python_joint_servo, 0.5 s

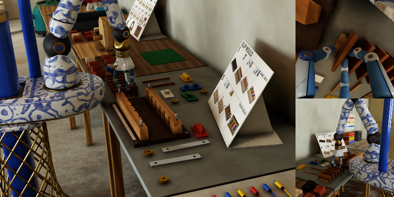R joints -10 22 10 142 -11 17 -67, 326 95 905, -1 0 -100, -12 99 0, 26, tips 0 -32 146, 14 8 147, -13 7 147. Torso joints 596. Base. Camera 174 -1885 1638, 12 92 -37, 99 -15 -7
arm.servo_j([-0.179, 0.380, 0.170, 2.480, -0.201, 0.296, -1.163])
arm.gripper.move(0.026)
arm.move_thumb(0.000, -0.032, 0.146)
arm.move_index(0.014, 0.008, 0.147)
arm.move_middle(-0.013, 0.007, 0.147)
torso.move(0.596)
base.move(0.000, 0.000, 0.000)

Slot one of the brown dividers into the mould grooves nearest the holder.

arm.servo_j([-0.181, 0.381, 0.169, 2.480, -0.201, 0.295, -1.162])
arm.gripper.move(0.018)
arm.move_thumb(0.000, -0.019, 0.146)
